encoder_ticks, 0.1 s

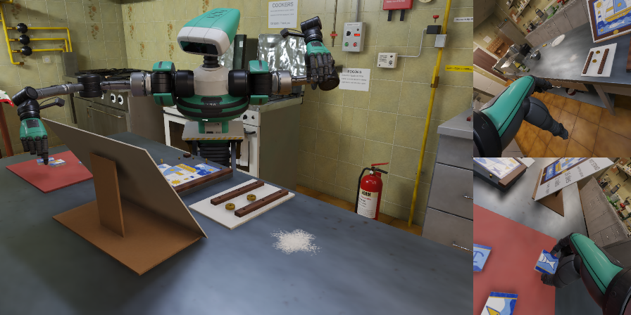R joints 113 88 -103 75 119 -65 -51, 492 -547 72, 2 1 -100, 85 52 2, 30, tips 15 14 125, 15 74 125, 7 44 69, -10 40 62, -21 39 56. L joints 102 99 -45 125 96 -88 29, 379 366 307, 16 0 -99, -99 0 -16, 96, tips 15 12 123, 21 -106 124, 4 -106 125, -13 -107 122, -28 -104 102. Torso joints 217. Base. Camera 1627 68 468, -94 2 -34, 3 100 -1
3333,3049,882,2898,3400,1307,1471,30,15,14,125,15,74,125,7,44,69,-10,40,62,-21,39,56,3210,3171,1531,3474,3137,1044,2379,96,15,12,123,21,-106,124,4,-106,125,-13,-107,122,-28,-104,102,217,0,0,2048

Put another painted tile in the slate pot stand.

3334,3127,916,3130,3246,1385,1759,15,16,27,123,17,61,123,7,44,66,-10,40,59,-20,39,55,3209,3171,1530,3474,3137,1045,2379,96,15,12,123,21,-106,124,4,-106,125,-13,-107,122,-28,-104,102,217,0,0,2048
